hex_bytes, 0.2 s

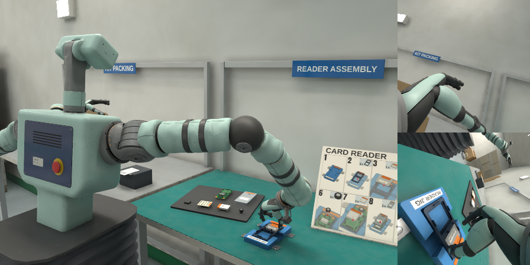R 241 523 1046, 19 92 35, -76 -9 65, 33, tips 13 8 105, 13 71 106, 5 36 62. L -429 192 1520, 97 23 11, 0 44 -90, 81, tips 13 10 103, 18 -89 104, 3 -89 105. Base. Camera 566, 0 20 98, 100 1 0

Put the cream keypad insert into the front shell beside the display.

7DD8007A280080080097F800800800800800800800800800800800800800800800000800800800800800800800800800800800800
